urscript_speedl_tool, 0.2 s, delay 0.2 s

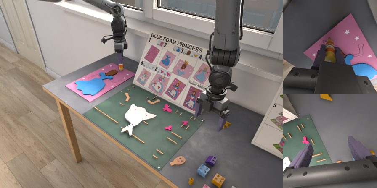R 266 585 606, 0 100 0, 64 0 -77, 94. L -124 605 1146, 0 100 0, -2 0 -100, 26. Base. Camera 1391, 0 60 80, 100 0 0

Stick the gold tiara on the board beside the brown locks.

speedl(in_tool([0.236, -0.018, 0.001, 0.00, 0.00, 0.00]), a=5) # right
rq_move(0) # right
speedl(in_tool([0.000, 0.000, 0.000, 0.00, 0.00, 0.00]), a=5) # left
rq_move(214) # left
set_base([0.000, 0.000, 0.00])
